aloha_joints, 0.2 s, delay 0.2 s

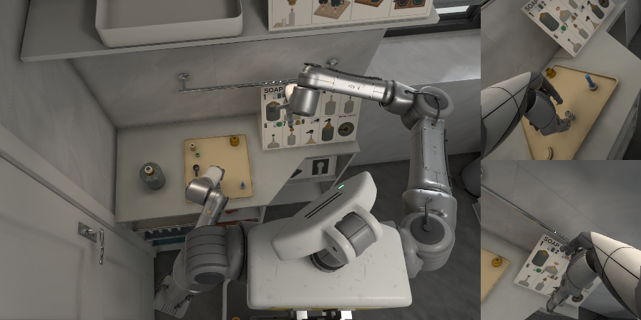R joints 76 35 -65 102 -133 89 -101, 605 8 361, 0 0 -100, 100 0 0, 104, tips 9 -10 133, 25 112 135, 7 113 135, -11 113 131. L joints -15 22 -19 119 14 -58 3, 437 262 63, 3 -1 -100, -94 34 -4, 22, tips 14 -24 134, 16 -78 136, 7 -47 80, -11 -43 71. Torso joints 916. Camera -58 169 1388, 41 0 -91, 0 -100 0
[-0.256, 0.392, -0.331, 2.073, 0.249, -1.008, 0.058, 0.21, 0.014, -0.024, 0.134, 0.016, -0.078, 0.136, 0.007, -0.047, 0.080, -0.011, -0.043, 0.071, 1.334, 0.606, -1.130, 1.777, -2.313, 1.554, -1.769, 1.00, 0.009, -0.010, 0.133, 0.025, 0.112, 0.135, 0.007, 0.113, 0.135, -0.011, 0.113, 0.131, 0.916]

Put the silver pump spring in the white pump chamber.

[-0.258, 0.383, -0.336, 2.027, 0.245, -0.965, 0.046, 0.13, 0.015, -0.030, 0.134, 0.016, -0.070, 0.136, 0.006, -0.047, 0.080, -0.011, -0.044, 0.071, 1.334, 0.606, -1.130, 1.777, -2.313, 1.554, -1.769, 1.00, 0.009, -0.010, 0.133, 0.025, 0.112, 0.135, 0.007, 0.113, 0.135, -0.011, 0.113, 0.131, 0.916]
